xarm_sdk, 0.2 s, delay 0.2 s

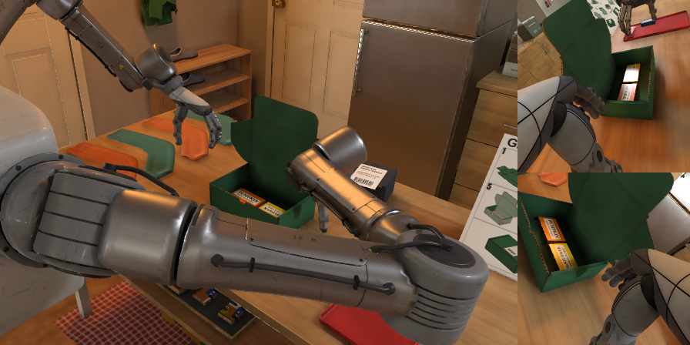R 627 -209 122, 0 0 -100, 82 58 0, 96, tips 9 -5 134, 25 107 136, 7 107 136, -11 108 132. L 639 208 145, -14 -10 -98, -58 82 0, 75, tips 11 -5 134, 25 -96 136, 6 -97 135, -12 -98 132. Base. Camera -106 -634 700, 67 55 -50, 65 -76 3
right.set_servo_cartesian([627.0, -209.0, 121.5, 179.9, 0.3, 125.3])
right.set_gripper_position(787)
right.move_thumb(9.5, -5.1, 134.0)
right.move_index(25.1, 107.2, 135.7)
right.move_middle(6.5, 107.0, 135.6)
right.move_ring(-11.5, 107.6, 131.8)
left.set_servo_cartesian([638.9, 207.7, 144.8, -179.8, -10.2, -144.8])
left.set_gripper_position(618)
left.move_thumb(11.1, -4.9, 134.4)
left.move_index(25.3, -96.1, 135.7)
left.move_middle(6.2, -96.8, 135.1)
left.move_ring(-11.7, -97.6, 131.8)
base.move(0.0, 0.0, 0.0)

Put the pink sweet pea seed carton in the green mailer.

right.set_servo_cartesian([648.1, -299.0, 116.1, 180.0, 0.2, 143.0])
right.set_gripper_position(789)
right.move_thumb(9.1, -5.3, 133.9)
right.move_middle(6.5, 107.2, 135.6)
right.move_ring(-11.5, 107.7, 131.7)
left.set_servo_cartesian([639.0, 207.7, 144.8, -179.8, -10.2, -144.8])
left.move_index(25.3, -96.2, 135.7)
left.move_middle(6.4, -96.0, 135.2)
left.move_ring(-11.6, -97.8, 131.8)
base.move(0.2, 0.0, 0.0)
